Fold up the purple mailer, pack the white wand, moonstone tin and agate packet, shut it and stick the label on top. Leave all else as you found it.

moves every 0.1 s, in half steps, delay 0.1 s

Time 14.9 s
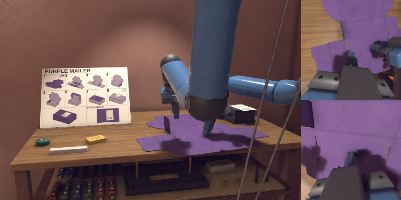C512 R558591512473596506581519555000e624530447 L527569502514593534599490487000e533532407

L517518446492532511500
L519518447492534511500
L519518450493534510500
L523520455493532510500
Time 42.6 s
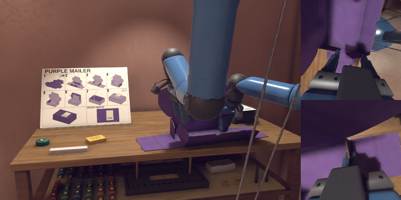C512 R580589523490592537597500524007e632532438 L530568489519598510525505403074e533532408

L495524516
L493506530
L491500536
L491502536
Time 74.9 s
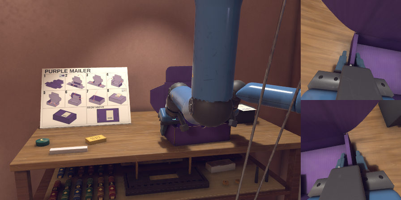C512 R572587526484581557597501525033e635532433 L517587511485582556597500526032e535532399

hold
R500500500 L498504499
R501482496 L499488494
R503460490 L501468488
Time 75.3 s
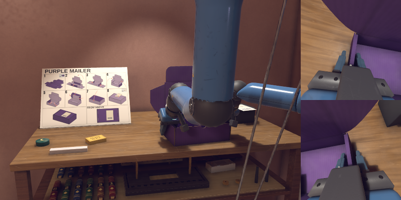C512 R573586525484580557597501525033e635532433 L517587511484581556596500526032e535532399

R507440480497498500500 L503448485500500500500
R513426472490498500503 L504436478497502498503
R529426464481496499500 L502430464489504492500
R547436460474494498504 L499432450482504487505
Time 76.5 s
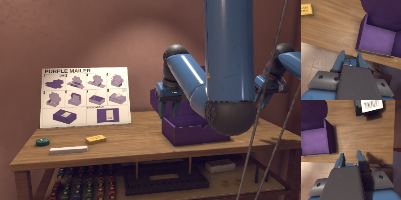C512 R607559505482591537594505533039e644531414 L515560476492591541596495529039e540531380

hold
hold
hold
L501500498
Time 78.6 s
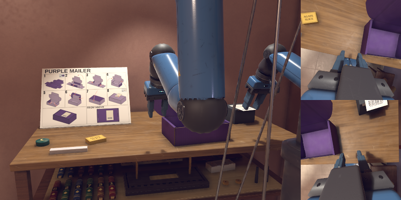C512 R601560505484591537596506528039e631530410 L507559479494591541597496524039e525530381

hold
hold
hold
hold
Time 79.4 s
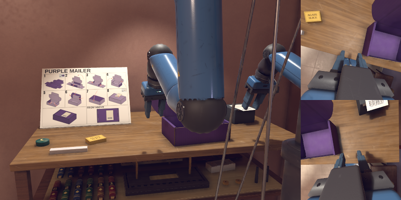C512 R599560505484591537596505528039e631530410 L502560479492591540595495531039e525530382

L442504497497464498500
L448502497497464498500
L449502495497464498500
L449504495497464498500
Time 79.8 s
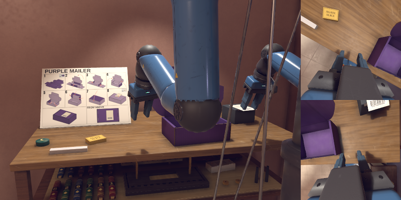C512 R598560505484591537596505528039e630530410 L489561479485593534584494554042e525531387

L446504495497464498500
L444504496497464498503
L444504496496466499500
L446504495496466499500
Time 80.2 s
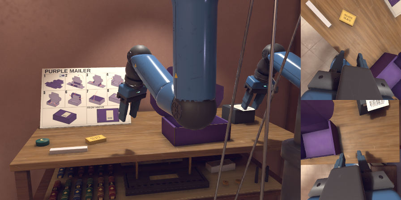C512 R599560505484591537596505528039e630530410 L478562478478594527565493576042e524532394

L449504495497464498500
L448504494497464498500
L448502494497464498500
L446502495497464498500
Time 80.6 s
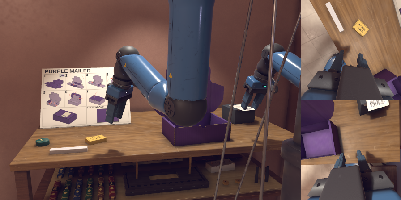C512 R599560505484591537596505528039e630530410 L466563476474595518543495590045e520532401

L446504495497466498500
L446504495497466498503
L448504494497464498500
L448506494497464498500
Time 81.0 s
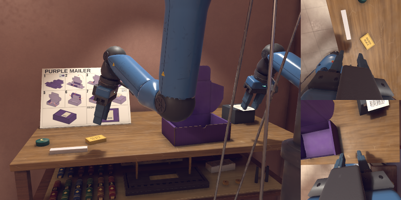C512 R598560505484591537596505528039e630530410 L454564475473596508516497599045e514532409

L442512495496464499500
L435518494496468499500
L432532495498476499500
L435544494498484499500
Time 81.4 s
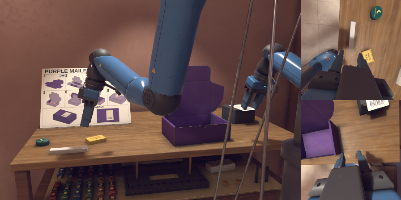C512 R599560505484591537596505528039e630530410 L441567474473596498490500599045e507530416

L449542495
L465530497
L484514498502500501500
hold
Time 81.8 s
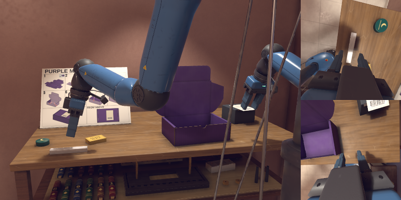C512 R598560505484591537596505528039e630530410 L429576473474597495482501598048e501528420

L501500498
hold
L500500500
hold
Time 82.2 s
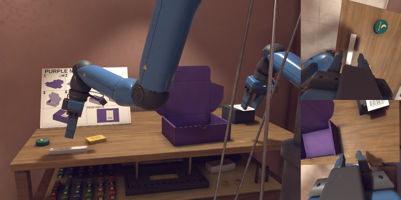C512 R599560505484591537596505528039e630530410 L429576473474596495482500598048e500528420

L499498502
L498498503
hold
hold
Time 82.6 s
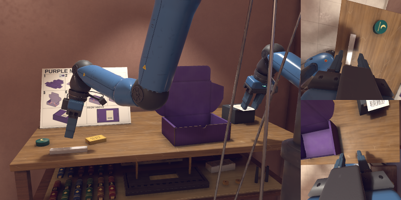C512 R598560505484591537596505528039e630530410 L428576473474596495482500598048e500528420

hold
L498524499
L496546499500502500500
L496552499
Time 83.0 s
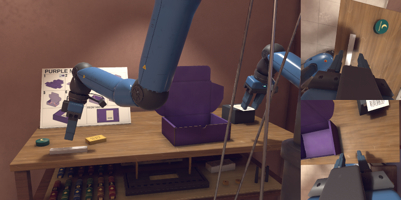C512 R599560505484591537596505528039e630530410 L428580473474596495482500598048e500528420

L497546500
L499540502
L499530502
L500516500
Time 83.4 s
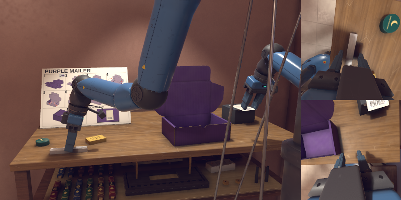C512 R598560505484591537596505528039e630530410 L427590473474596495483500599048e500527420

hold
hold
L500498500500500500497
hold
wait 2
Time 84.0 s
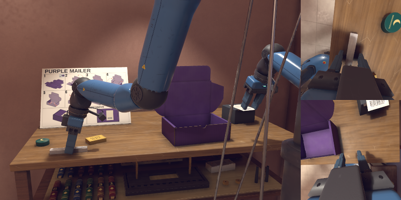C512 R598560505484591537596505528039e630530410 L427591473474596495483500599048e500527420

L500500500500500500497
hold
L500500500500500500497
hold
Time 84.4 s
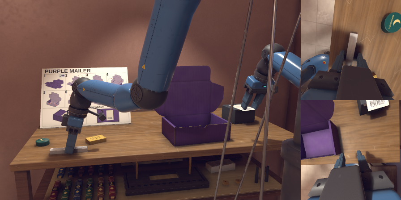C512 R598560505484591537596505528039e630530410 L427591473474596495483500599042e500527421

L500498500500500500497
hold
L501500498500500500497
hold
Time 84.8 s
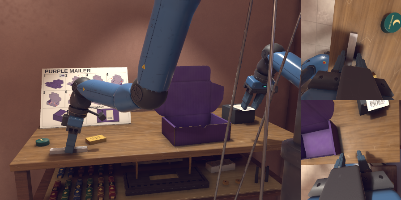C512 R598560505484591537596505528039e630530410 L427591473474596495483500599036e499527421

L500500500500500500497
hold
L500500500500500500497
hold
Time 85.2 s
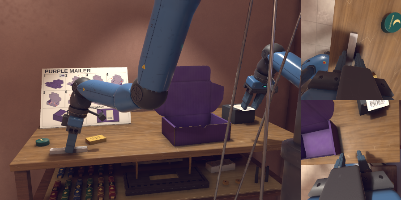C512 R598560505484591537596505528039e630530410 L427591473474596495483500599030e500527421

L500500500500500500497
hold
L500498500500500500497
hold
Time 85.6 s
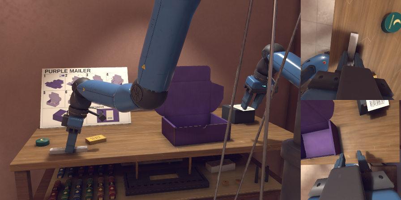C512 R598560505484591537596505528039e630530410 L427591473474596495483500599024e500527421

L500498500500500500497
hold
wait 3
L500482500
L500460500
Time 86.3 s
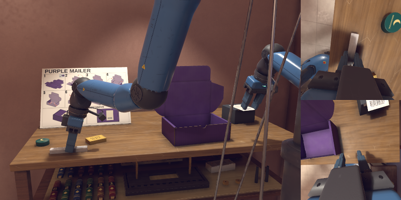C512 R598560505484591537596505528039e630530410 L427591473474596495483500599022e499527421

L501432498
L506410499500502500500
L522408504500510500500
L542420506500518500500
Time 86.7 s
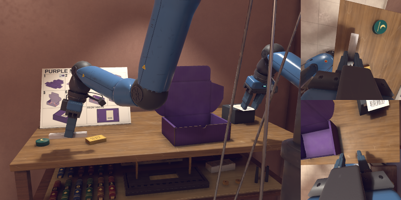C512 R598560505484591537596505528039e630530410 L428574473474596496485500599022e500528420

L560446507500528500500
L573470509498534499500
L578488508498534499500
L578498508500536500500
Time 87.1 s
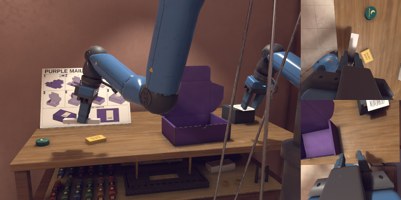C512 R598560505484591537596505528039e630530410 L442564475474597502506500600022e506530417

L577500510500536500500
L577500510500536500500
L577500510500536500500
L577500510498534499500
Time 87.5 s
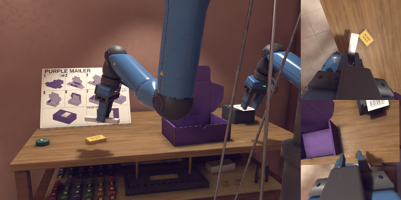C512 R598560505484591537596505528039e630530410 L459564477475596509534500594022e515532409

L578500512498534499500
L577500514500536500500
L575500516501536498500
L575500516501536498500
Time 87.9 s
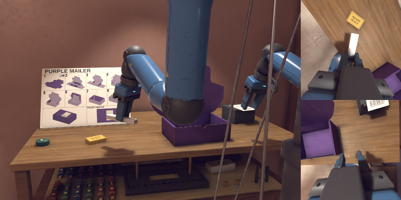C512 R598560505484591537596505528039e630530410 L477564480478596515558501582022e519532403

L576500518500536500500
L575500520498536499500
L574500524501536498500
L574500524501534498500
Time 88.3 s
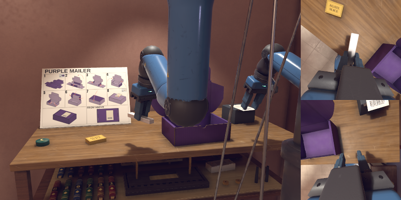C512 R598560505484591537596505528039e630530410 L493564485483597520578501562022e521532399

L574500524500534500500
L572498528500536500500
L572498530500536500500
L572500530500536497500
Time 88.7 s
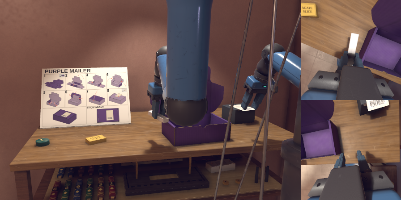C512 R598560505484591537596505528039e630530410 L510564491489596524592501539022e521532400

L571500532500536497500
L570498534500536500500
L570500534500534500500
L570498536501534498500
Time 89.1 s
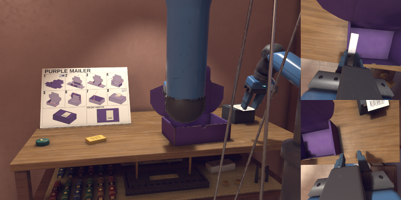C512 R598560505484591537596505528039e630530410 L525564498496597525599501512022e521532406

L570498536501536498500
L568498535500536500500
L568498535500536500500
L570500536498536499500
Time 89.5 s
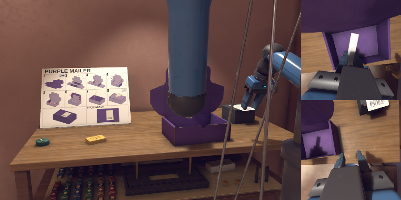C512 R598560505484591537596505528039e630530410 L541564506503597526599501485022e524531415

L570500536498536499500
L565502533501532498500
L543512522501522498500
L518520509500510500500
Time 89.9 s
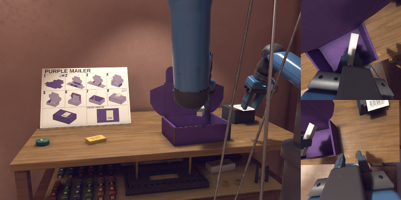C512 R599560505484591537596505528039e630530410 L556565514510597524592500461022e528529425

L504514501
hold
L498498499501500498500
hold
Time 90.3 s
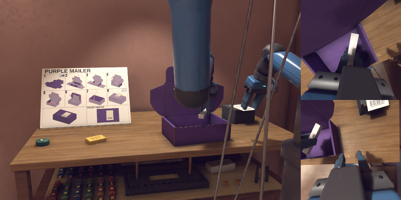C512 R598560505484591537596505528039e630530410 L557568514510597523591500458022e528528426

L501506498
L501536498
L500566500
L498578499
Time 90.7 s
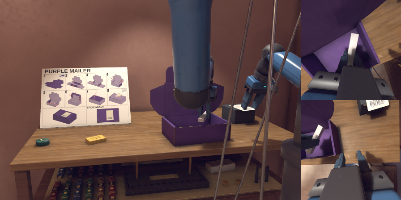C512 R599560505484591537596505528039e630530410 L557574514511597523591500458022e528528425

L498576499
L500562500
L500542500500500500514
L500520500
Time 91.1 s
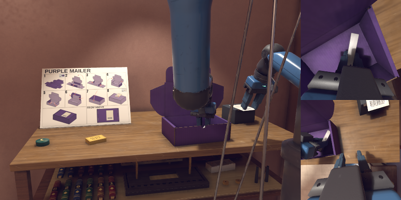C512 R598560505484591537596505528039e630530410 L557589514511597523591500458022e528529424

hold
hold
hold
hold
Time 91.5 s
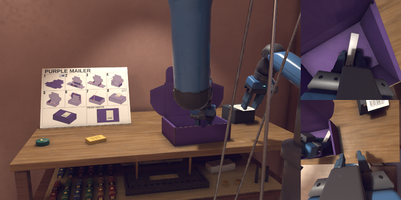C512 R599560505484591537596505528039e630530410 L557591514511597523591500458036e528529424

hold
hold
L500480500
L500456500
L500428500
